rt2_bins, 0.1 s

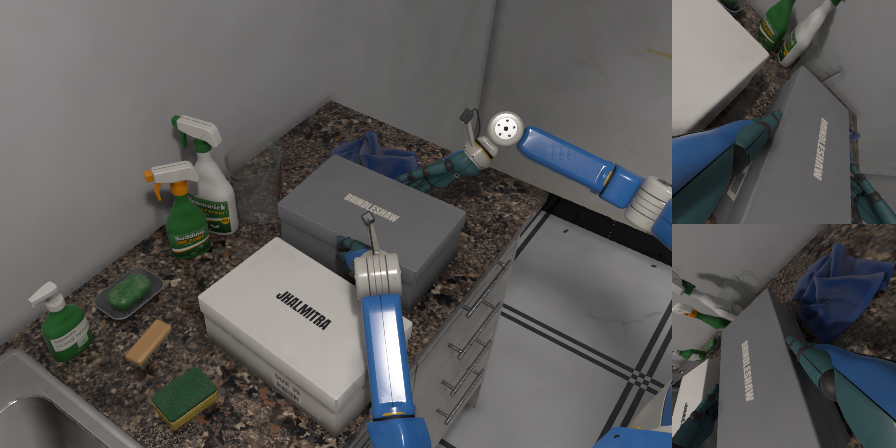R 656 -251 1031, -4 98 -22, 71 -13 -70, 32, tips 55 104 75, 27 146 95, 4 155 100. L 654 -125 1030, 4 -97 -23, -69 -20 69, 31, tips 56 -104 74, 27 -145 95, 4 -155 100. Base. Camera 166 702 1972, 43 -59 -69, -81 -59 0

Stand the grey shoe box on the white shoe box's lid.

0 128 129 134 128 128 128 174 128 128 128 128 128 128 128 128 128 128 127 134 128 128 128 178 128 128 128 128 128 128 128 128 128 128 128 128
